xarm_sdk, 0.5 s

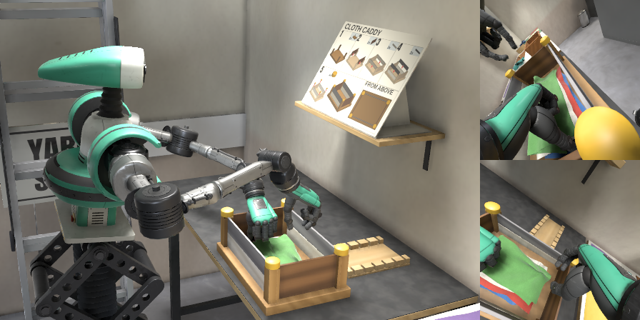R 451 -380 1002, -6 9 -99, 100 0 -6, 31, tips 15 24 124, 23 69 125, 6 70 125, -10 40 66, -22 39 60. L 418 -200 860, -1 -7 -100, 3 100 -8, 37, tips 15 12 123, 20 -36 72, 6 -43 74, -10 -40 66, -22 -39 61. Base. Camera -222 -1565 1660, 37 87 -34, 92 -39 2
right.set_servo_cartesian([451.2, -380.5, 1002.0, -176.8, -5.1, 89.6])
right.set_gripper_position(272)
right.move_thumb(14.8, 23.8, 124.2)
right.move_index(23.4, 69.5, 125.3)
right.move_middle(6.0, 69.7, 125.1)
right.move_ring(-9.9, 40.0, 65.9)
right.move_little(-21.5, 39.2, 59.8)
left.set_servo_cartesian([418.3, -200.1, 859.9, -175.7, -0.5, 178.0])
left.set_gripper_position(325)
left.move_thumb(15.1, 12.4, 122.9)
left.move_index(20.2, -35.5, 71.8)
left.move_middle(6.1, -43.1, 74.3)
left.move_ring(-10.0, -40.0, 65.8)
left.move_little(-22.0, -38.5, 60.9)
base.move(0.0, 0.0, 0.0)

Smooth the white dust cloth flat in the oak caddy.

right.move_thumb(14.6, 24.0, 124.2)
right.move_index(23.6, 70.3, 125.1)
right.move_middle(5.9, 70.0, 125.5)
right.move_ring(-10.0, 40.4, 65.8)
right.move_little(-21.0, 39.3, 59.5)
left.set_servo_cartesian([417.9, -199.6, 855.6, -175.7, -0.5, 178.1])
left.set_gripper_position(323)
left.move_thumb(14.7, 12.1, 122.7)
left.move_index(20.2, -35.2, 72.3)
left.move_middle(6.1, -43.1, 74.2)
left.move_little(-21.8, -38.6, 60.9)
base.move(-0.1, -0.1, 0.0)
